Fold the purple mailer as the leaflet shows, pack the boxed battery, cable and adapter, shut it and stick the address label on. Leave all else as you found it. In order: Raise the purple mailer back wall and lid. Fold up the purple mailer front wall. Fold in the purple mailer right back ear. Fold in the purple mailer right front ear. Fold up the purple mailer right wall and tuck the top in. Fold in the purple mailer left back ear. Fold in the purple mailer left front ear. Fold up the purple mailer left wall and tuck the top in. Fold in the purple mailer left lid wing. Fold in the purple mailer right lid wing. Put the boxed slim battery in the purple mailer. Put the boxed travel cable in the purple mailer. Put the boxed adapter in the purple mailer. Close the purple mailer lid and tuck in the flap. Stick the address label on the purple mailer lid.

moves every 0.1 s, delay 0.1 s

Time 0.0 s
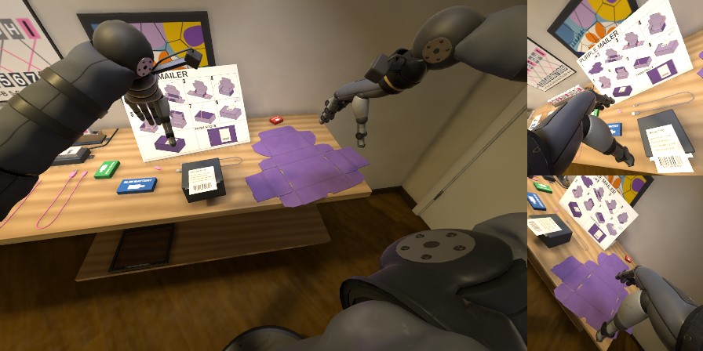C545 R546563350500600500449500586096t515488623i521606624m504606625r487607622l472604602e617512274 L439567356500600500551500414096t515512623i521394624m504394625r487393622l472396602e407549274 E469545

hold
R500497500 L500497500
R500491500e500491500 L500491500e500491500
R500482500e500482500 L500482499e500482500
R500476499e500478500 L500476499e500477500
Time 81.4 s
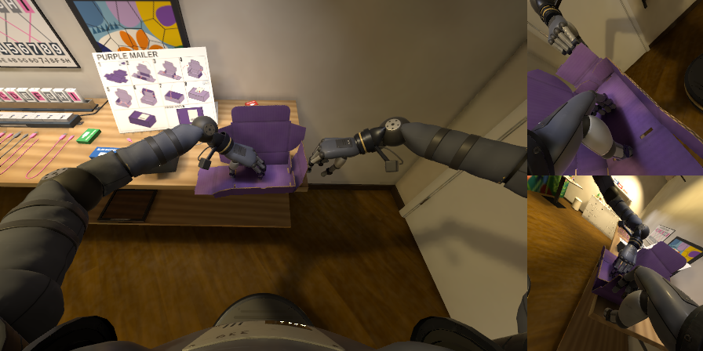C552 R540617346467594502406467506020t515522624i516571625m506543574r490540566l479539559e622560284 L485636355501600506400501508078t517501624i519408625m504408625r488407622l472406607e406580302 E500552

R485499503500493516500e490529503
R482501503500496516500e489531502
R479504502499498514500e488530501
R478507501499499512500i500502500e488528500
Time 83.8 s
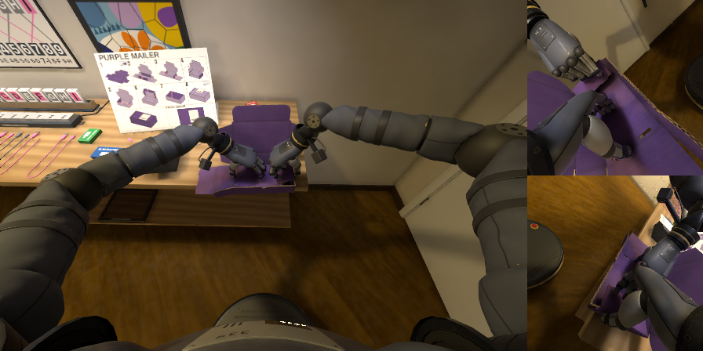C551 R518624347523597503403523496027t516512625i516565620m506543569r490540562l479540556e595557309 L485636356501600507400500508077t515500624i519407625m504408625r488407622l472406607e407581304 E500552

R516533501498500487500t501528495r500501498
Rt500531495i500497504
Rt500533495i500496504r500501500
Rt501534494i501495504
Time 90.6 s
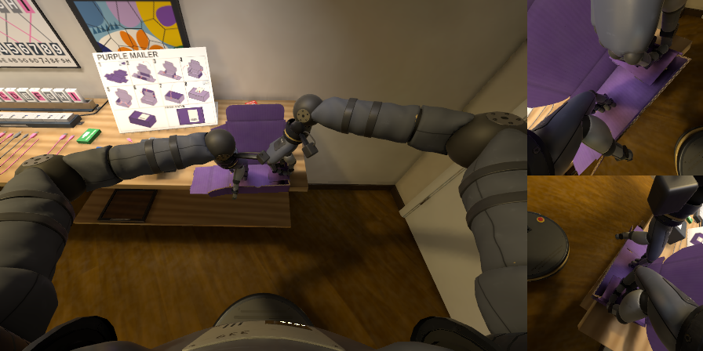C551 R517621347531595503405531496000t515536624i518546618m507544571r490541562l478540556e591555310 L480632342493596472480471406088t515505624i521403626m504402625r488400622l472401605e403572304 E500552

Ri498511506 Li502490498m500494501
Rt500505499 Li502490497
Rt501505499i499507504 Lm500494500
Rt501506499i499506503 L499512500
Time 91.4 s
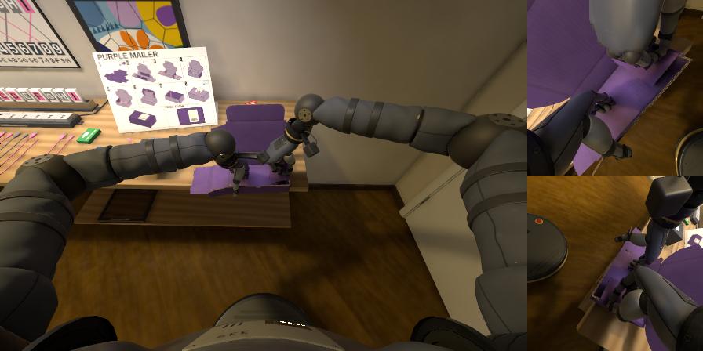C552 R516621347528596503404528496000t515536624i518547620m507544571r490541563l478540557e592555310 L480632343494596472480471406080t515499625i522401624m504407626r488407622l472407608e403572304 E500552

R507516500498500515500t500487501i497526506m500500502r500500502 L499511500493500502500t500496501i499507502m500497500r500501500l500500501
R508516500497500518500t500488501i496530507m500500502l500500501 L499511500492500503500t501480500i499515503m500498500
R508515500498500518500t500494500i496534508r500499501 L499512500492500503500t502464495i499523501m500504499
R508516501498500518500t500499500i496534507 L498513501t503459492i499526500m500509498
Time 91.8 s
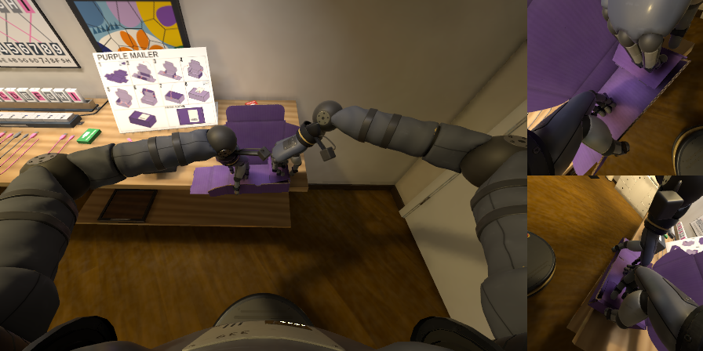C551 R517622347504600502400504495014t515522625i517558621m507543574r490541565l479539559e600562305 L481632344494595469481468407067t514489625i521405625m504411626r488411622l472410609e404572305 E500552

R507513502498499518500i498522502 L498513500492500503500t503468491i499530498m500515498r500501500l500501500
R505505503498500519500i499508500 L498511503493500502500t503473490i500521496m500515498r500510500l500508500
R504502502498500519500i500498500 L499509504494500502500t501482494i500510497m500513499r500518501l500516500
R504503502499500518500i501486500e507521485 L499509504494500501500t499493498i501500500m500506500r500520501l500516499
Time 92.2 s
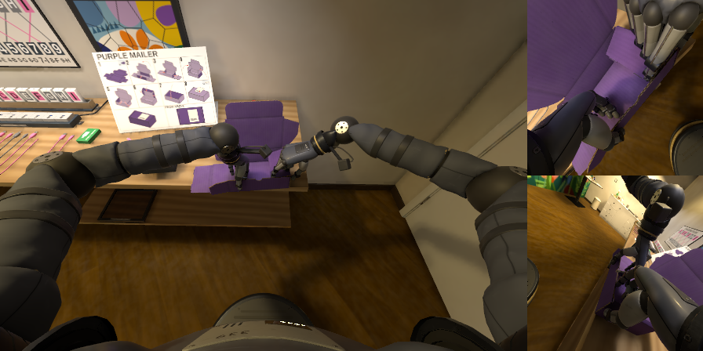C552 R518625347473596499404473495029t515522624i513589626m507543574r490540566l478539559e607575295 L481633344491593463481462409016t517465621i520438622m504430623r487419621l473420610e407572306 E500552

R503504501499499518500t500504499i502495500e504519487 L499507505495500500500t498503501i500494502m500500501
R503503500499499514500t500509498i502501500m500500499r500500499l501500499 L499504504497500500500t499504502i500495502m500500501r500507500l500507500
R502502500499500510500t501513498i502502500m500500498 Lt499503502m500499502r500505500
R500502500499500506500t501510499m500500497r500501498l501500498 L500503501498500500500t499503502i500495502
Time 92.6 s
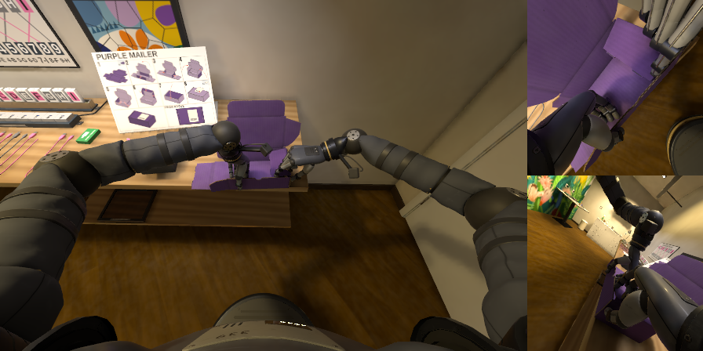C552 R519626346455589498411455495025t515525624i514585626m507543574r490540565l479539559e608581291 L481634345491591460481459411018t516469622i521436623m504434623r487432622l473431609e408573306 E500552

Rt501507500i500497500 Li500496502r500503500l500502500
Rt501505499l500500499 Ll500502500
Ri500497500 Lt499501500i501495502
Rt501506499
Li501494501
R498501500 Lt500501500
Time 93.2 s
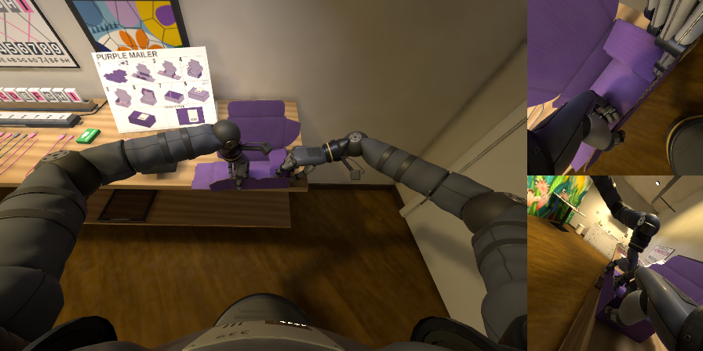C552 R519626346452587497413451495023t515526624i515584626m507543571r490541564l479539557e608583290 L481634345491591459482458411022t515473624i521437624m504435624r487436622l473434609e408573306 E500552

Rt502506499 Li500494501m500497502
hold
Lt500499500m500498502r500501500l500501500
R498501503500500499500
R499501506500501497500
R498501508500501492500i499499500
R497501510500501487500t499507499i499497500
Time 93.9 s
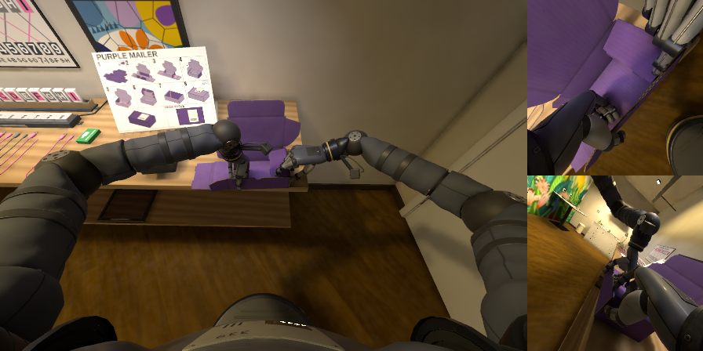C552 R519626348454589498411454496021t517527624i515584626m507543571r490541564l479539557e608581291 L481634345491591459481458411023t515474624i521436624m504435624r487437622l472435609e408573306 E500552

R496502508501501483500 Li500496501
R495502505501501481500 L499504499
R494503503501500480500i500497500
R494504502501500480500t498505499e487474519
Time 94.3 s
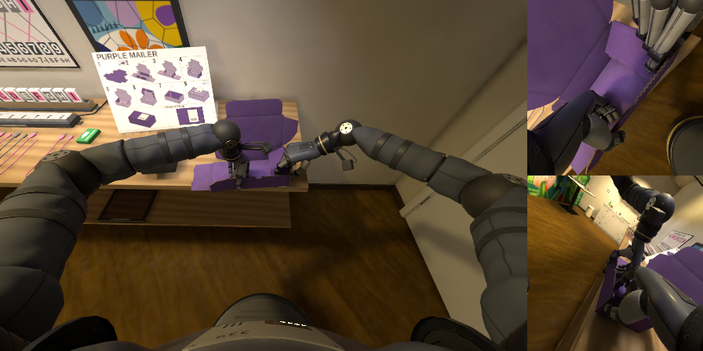C552 R519627350474597498404474496018t518529624i514582626m507543571r490541564l479539557e605575296 L481634345491591459482458411023t515473624i520435624m504435624r487437622l472435609e408573306 E500552

R495504501501500483500t499508498i501496499r500500499e488480515 Lt500516500i501481501m500481500r500481500l500478500
R496504501501500488500t499512498i501494499m500500499l500500499e490486511 Lt500499500i501497502m500498501r500501500l500501500
R497503501501500493500t499513497i501494499m500500498r500500498e493492507 Lt500506500i501490502m500492501r500496500l500493500
Rt499514497i501494500l500501498 Lt500504500i501487502m500489502r500493500l501496499
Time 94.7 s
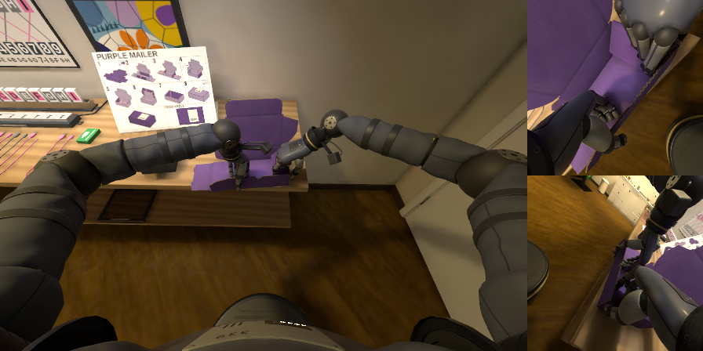C552 R519627350498600500400498496016t517530624i515578625m507544571r490541563l479539557e600566303 L481633345491591459481458411032t515479624i521433624m504431624r487430622l472427611e408572306 E500552

R498502501500500499500t499514496i501493499m500500497r500501498 Lt500513500i501477501m500483501r500486500l500485499
Rt499515496i501493499m500500497r500501497l500501498 Li501473501m499479502r500487500l500488499
R499501502t499513496i500496499m500500497l500501498 L499501502500500500500i501472500m499477501r500490500
Rt500513496m500500497r500500497l500501498 L499503503i500472499m499479501r500491500
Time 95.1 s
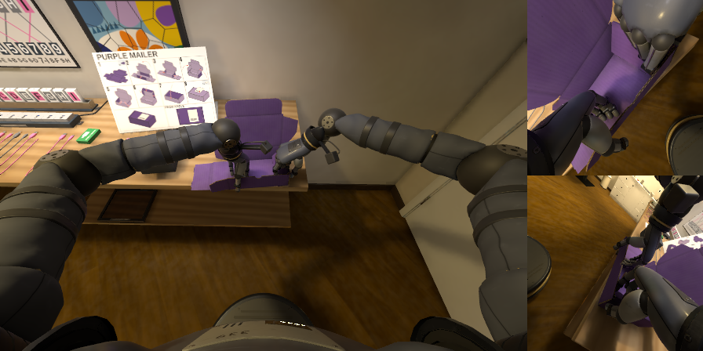C551 R519628351500600500400500496012t516532624i515574625m507544567r490541560l478541555e600566304 L481633345491591459481458411050t515489624i521427625m504423624r487420622l472414609e408572307 E500552

Rm500500497r500501497l500501498 Li500475498m500483501r500496500
Rt501511497l500501498 Li500477498r500499500
Rm500501498 Lr500501500
Rt501507498i500500501r499501499l500500499 Li501480498
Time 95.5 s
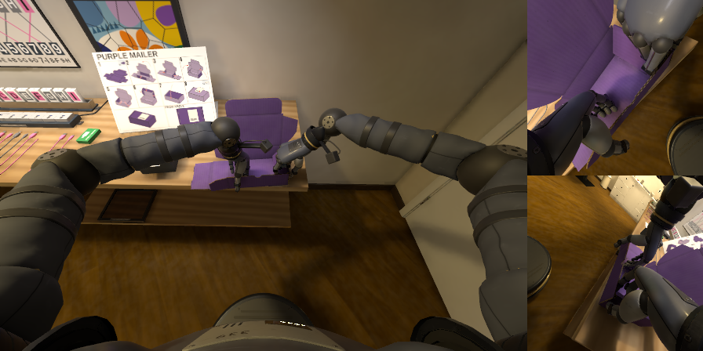C552 R519628351500600500400500496010t516534624i515575625m507544564r490542557l478542552e600566303 L481632346491591460481459411061t515491624i521417625m503413624r487414622l472413609e408572307 E500552

R497501502t501505499i500502501 L499513501497500500500i501480498m501490501r500501500
R496501502t501503499i500504500m500500501l501499500 L499516500
R496502502t501502500i500504500m500500502r500499502l501499501 L499517500496501501500m501491502
Ri500504500m500499504r500499503l501499503 Li501479498
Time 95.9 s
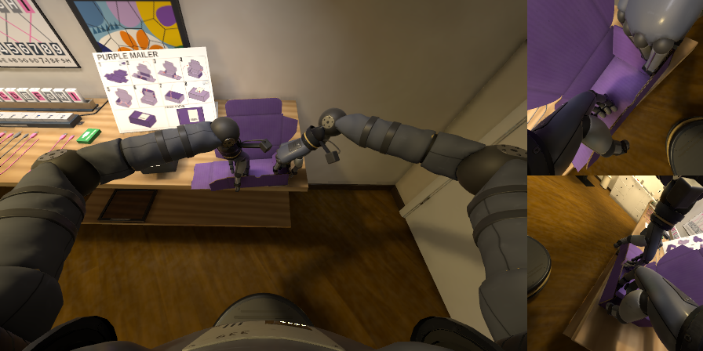C551 R519627351500600500400500496014t515532624i515577625m507545563r490543556l478542551e600566304 L481632346492592461481460410061t515491624i521417625m504414624r487415622l472413609e408572307 E500552

R498503503499500500500t501503499i500503500m500499504r500499504l501499503
Rm500499504r500499504l501499503 L499516498496500501500i501477498
Ri500502500m500500503l500499503 Lm501490503
Rt501507499i501497500 Li501476498
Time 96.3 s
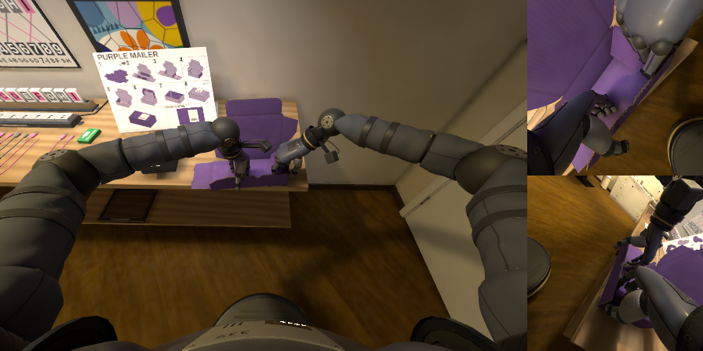C551 R518628351500600500400500496017t515530624i514581625m507543568r490541561l479540555e600566304 L481632346492592461481460410060t515491624i521418625m504415624r487415622l472413609e408572307 E500552

Rt501512497i501492500m500501500r500500499l500500499
R499502503500500499500t502518495i501486499m500500498r500501498 Li501475497
R498503502500500494500t502519494i501486498m500500497r500500497l501501498
R496504502500500489500t502514496i501494499m500500497r500501497l501501498 Li501474497
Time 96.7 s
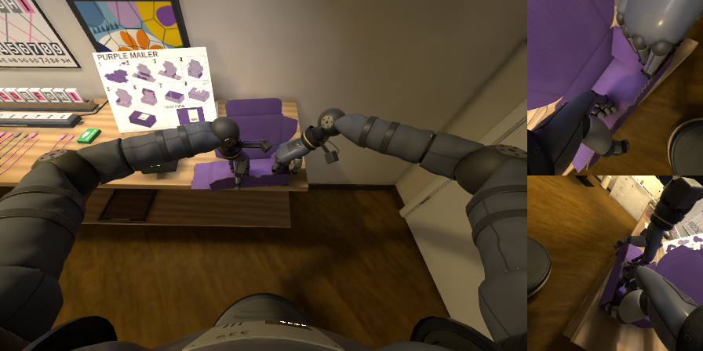C551 R519628351500600500400500496014t516532624i515577625m507544569r490541561l478540555e600566304 L481632346492592461481460410059t515491624i521418625m504415625r487415622l472413609e408572307 E500552

R494505503500500486500t502509497i500502500m500500497l500501498 Li502474497
R494505503500500486500t502506499i500506501m500500497r500501497l500501498 Lm502490503
R496505502500500491500t501505499i499507501m500501498r500501499 Li502473496
Rt501504499i499505500m500500501r500500501
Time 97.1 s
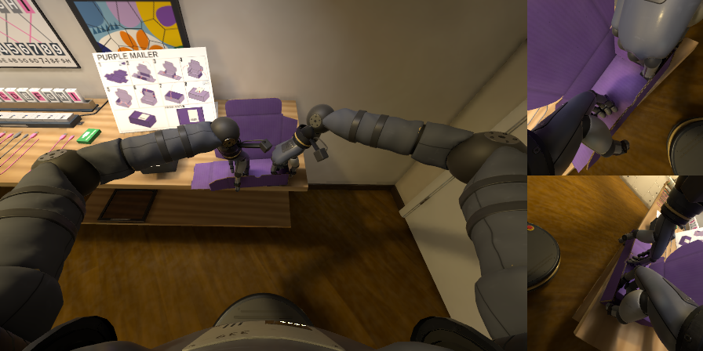C551 R518628351518598501402518496012t516532624i515575625m507544565r490542558l478541553e594562308 L481632347492592461481460410060t515491624i521418626m504415625r487415622l472413609e408572307 E500552

Rt501504499i500504500m500500503r500499502l501499502 Li501473495m501491502
Rm500499504r500499503l501499503
Rt500503499m500500504r500499503 Li501472495
Rt500505499i500500501l500499502
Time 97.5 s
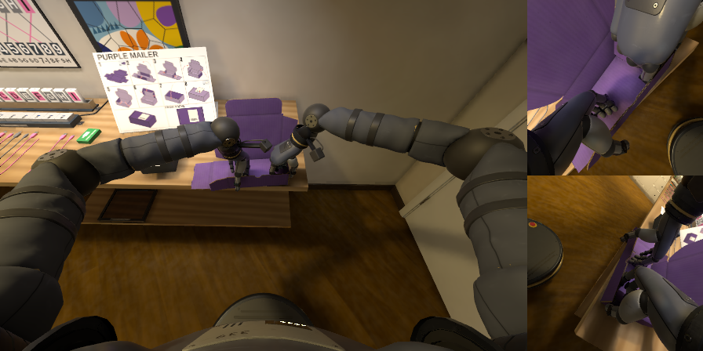C551 R518628351520598501402520496016t516531624i515580625m507544567r490542559l479540554e593561309 L481632347492592461481460410060t515491624i521416625m504415626r487415622l472413609e408572307 E500552

Rt500507498i500497500m500500501
Rt502512497i501492500m500500499r500500499l500500499
R499504503500500499500t503525491i502479496m500500498
R499504503500500498500t505538482i504466490m500500497r500501498l500501498 Li500474496
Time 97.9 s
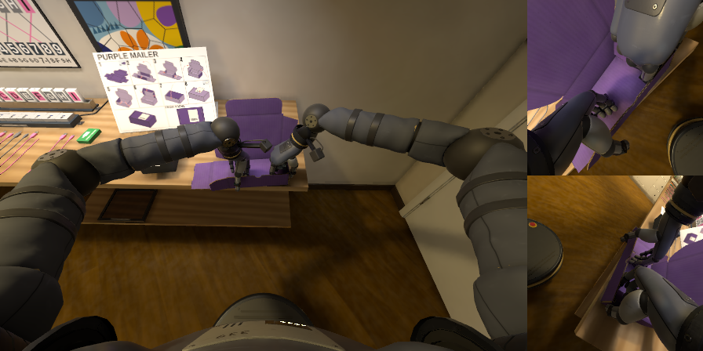C551 R518629351520598501402520496016t515531624i515579625m507544569r490541561l479540556e593561309 L481632347492592461481460410060t515491624i521416625m504415626r487415622l472413609e408572307 E500552

R498504503499500498500t506542478i505466489m500500497r500501497l500501498
R496505502499500497500t506544476i504476491m500500497
R494505502500499497500t506542476i502485494r500501497l500501498 Li501475496
R494506501500499496500i501484493m500501498l500501498 Lm502491501
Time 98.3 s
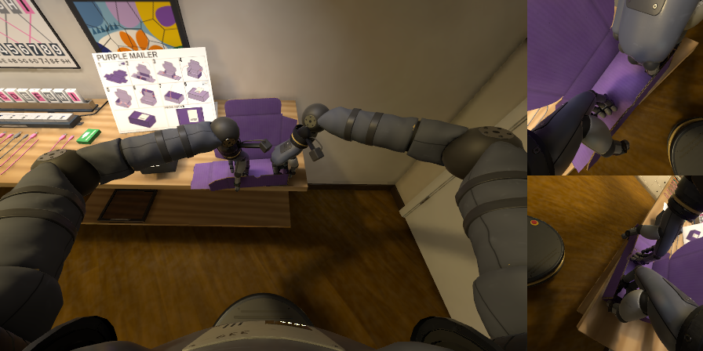C551 R519629351525597501403525497000t517539623i518557621m507544565r490542558l478541553e592560310 L480632346492592461481460410060t515491624i521416625m503415626r487415622l472413609e407572307 E500552

R494507501500500496500t504539478i503480490m500501498
R495508502500500496500t505538478 Li501476497
R495509502499499496500 L499517499m502492501
R496511501499499496500 Li502476497
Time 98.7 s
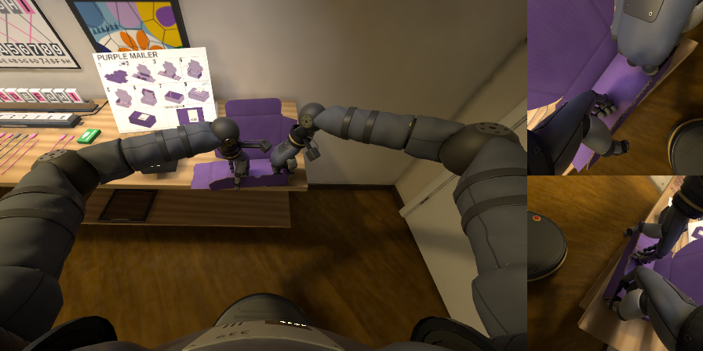C551 R520629352530596501405530498000t518540623i520558622m507545563r490543556l478542551e590559311 L481632347492592461481460410061t515491624i521416625m504415625r487415622l472413609e408572307 E500552

R496511500500499496500 Li502476497
R497512500500498496500
R497514500499498495500 Lm501493501
R497515500499498495500
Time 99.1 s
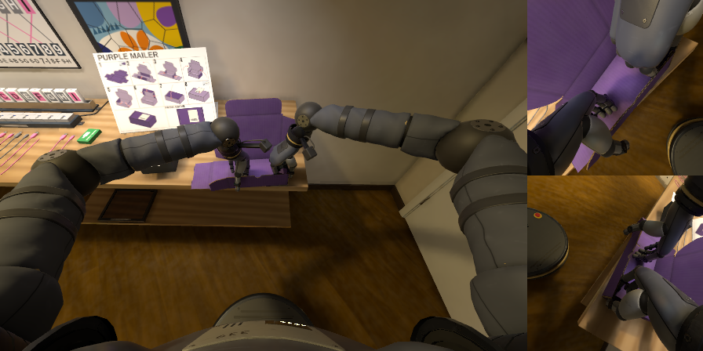C551 R520629352533594501406533498000t519540623i520558622m507545563r490543556l478542551e588559312 L481632347492592461481460410061t515491624i521415625m505414625r487415622l472413609e408572307 E500552

R498517500 Li502477497m501494501
R498520500e493502503
R498521499499499496500e494502502 Li503477497
R498522499 Lm500495501
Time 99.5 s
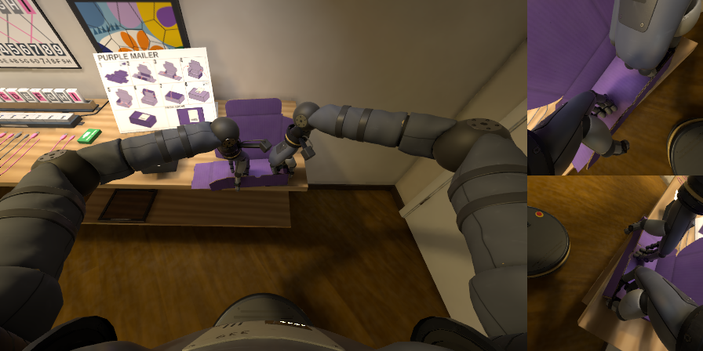C551 R520629353534594501406534498000t519539624i520557621m507545563r490543556l478542551e588558313 L481632347492592461481461410061t515491624i521415625m505414626r487415622l472413609e408572308 E500552

Li503478497
Lm500496501
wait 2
R499520499499498497500t501524490i499489496 Lm500497501
R499519499t500502500i500499500
